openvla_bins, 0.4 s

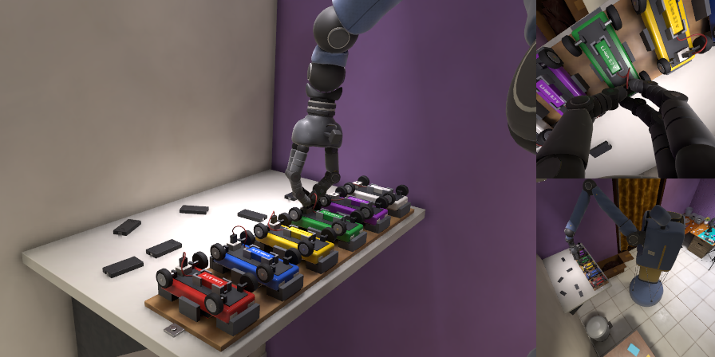R 91 37 1009, -11 97 20, -94 -4 -33, 0, tips 0 -9 176, 15 14 178, -15 0 174. Base. Camera 1231, 3 -95 -31

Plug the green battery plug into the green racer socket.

128 124 128 128 128 128 0 128 128 128 128 128 128 128 128 128 128 128 128
